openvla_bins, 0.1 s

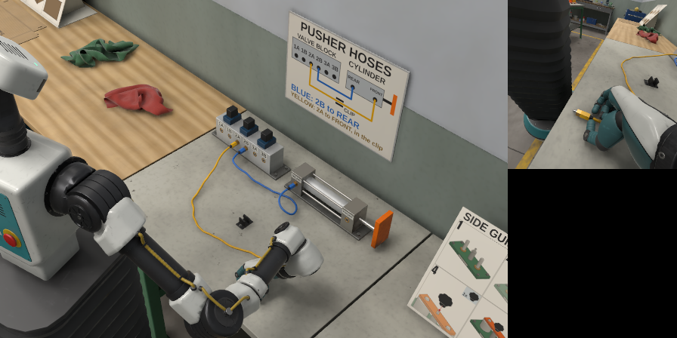R -19 330 1639, -33 85 40, -66 -51 55, 5, tips 18 32 106, 18 62 108, 7 43 75, -10 40 66, -22 39 60. Base. Camera 1361, 0 -73 -68

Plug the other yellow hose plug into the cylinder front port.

128 128 128 128 128 128 4 128 128 128 128 126 128 128 128 128 128 128 128 128 128 128 128 128 128
